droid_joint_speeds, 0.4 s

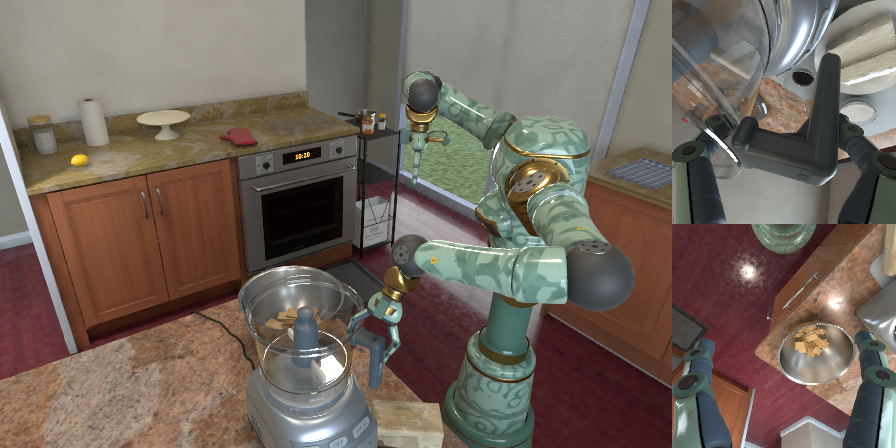R joints 112 26 -80 120 116 -97 6, 259 -13 434, 0 0 -100, 0 100 0, 83, tips 0 -50 96, 0 49 97. L joints 52 101 -62 127 64 -69 18, 301 399 287, 34 27 -90, -91 33 -24, 52, tips 0 34 96, 0 -29 97. Torso joints 618. Camera 229 999 832, 18 -87 -47, -98 -21 1

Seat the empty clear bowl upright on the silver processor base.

[0.00, 0.00, 0.00, 0.00, 0.00, 0.00, 0.00, 0.00, 0.000, 0.000, 0.000, 0.000, 0.000, 0.000, -0.09, -0.07, -0.09, -0.03, -0.17, 0.08, 0.11, 0.56, 0.000, 0.000, 0.000, 0.000, 0.000, 0.000, 0.000]
